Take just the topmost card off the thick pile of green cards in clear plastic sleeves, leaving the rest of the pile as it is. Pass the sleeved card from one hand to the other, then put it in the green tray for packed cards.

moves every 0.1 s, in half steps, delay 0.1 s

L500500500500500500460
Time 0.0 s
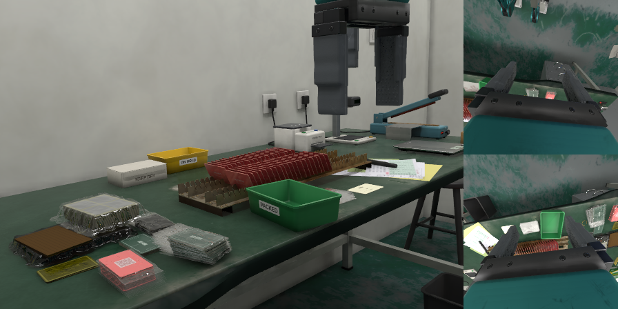C511 R556500437500600500423500436094e628460443 L529511358500600500423500436094e485466299

L492504508500500500460
L478510524500498500460
L462518543500496500464
L448526560500496500500
L440532569500494500500
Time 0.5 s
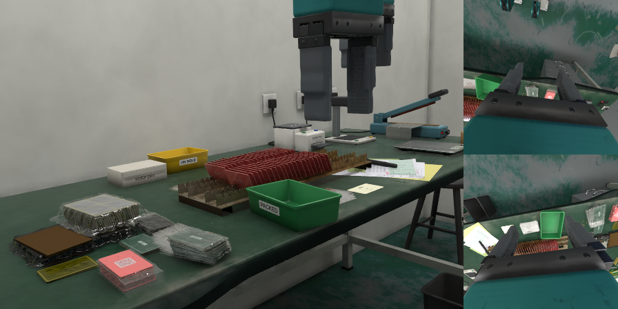C511 R556500437500600500423500436094e628460443 L523514365500600500424500435063e485467301

L440534569500494500500
L440536569502494500500e502512539
L440538569502494502500e503510542
L440542567500494502500e504516546
L441544565e506520548
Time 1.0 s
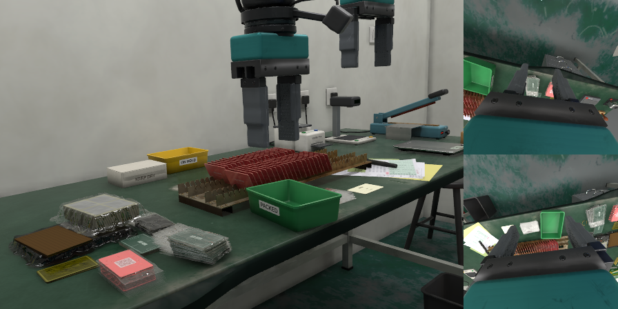C511 R556500437500600500423500436094e628460443 L507524384500600500428500430050e485472312

L443548565502496500500e508520549
L445552564502494500500
L448558560502494502500
L451564557502494502500
L456570552502494500500
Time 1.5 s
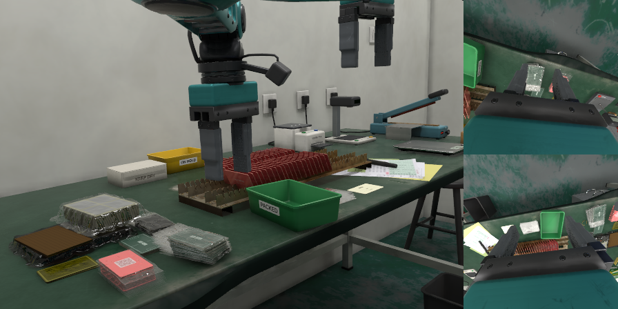C511 R556500438500600500423500436094e628460443 L492538401500600499432500427050e487478326

L462578545502496500500
L470580534
L481574522
L489558512
L497538505e506514510
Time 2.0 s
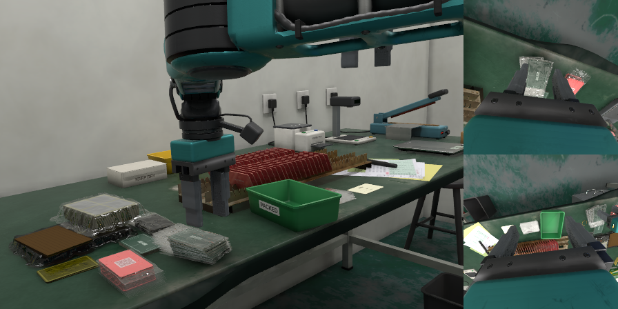C511 R556500438500600500423500436094e628460443 L484559410501600499433500425050e493490338

L500520502
hold
L500502500500498500500
hold
hold
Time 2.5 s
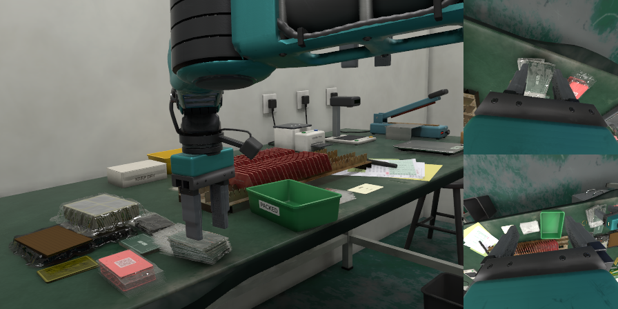C511 R556500438500600500423500436094e628460443 L483563411500600500434500425050e494492339

L502502502
L502506502
L500510502
L499510504
L499510504
